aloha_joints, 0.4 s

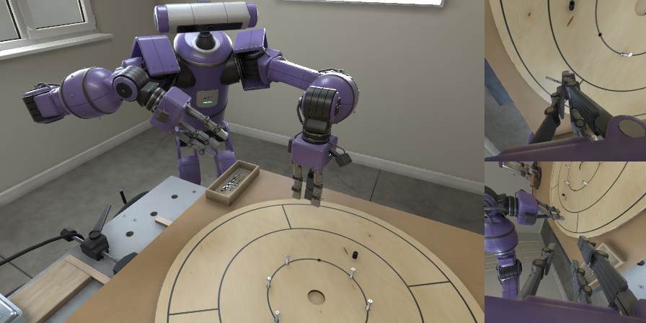R joints 72 81 -24 123 -77 52 80, 554 -62 246, 32 75 -58, -22 -53 -82, 39. L joints 104 53 -55 73 -97 102 81, 698 147 130, 0 0 -100, 63 -78 0, 4. Torso joints 411. Camera 1270 -190 625, -82 23 -52, 27 96 0
[1.822, 0.922, -0.963, 1.278, -1.693, 1.786, 1.416, 0.03, 1.259, 1.409, -0.424, 2.148, -1.335, 0.913, 1.402, 0.31, 0.411]

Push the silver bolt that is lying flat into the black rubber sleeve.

[1.842, 0.942, -0.975, 1.283, -1.670, 1.792, 0.820, 0.04, 1.260, 1.409, -0.424, 2.149, -1.336, 0.913, 1.403, 0.31, 0.411]
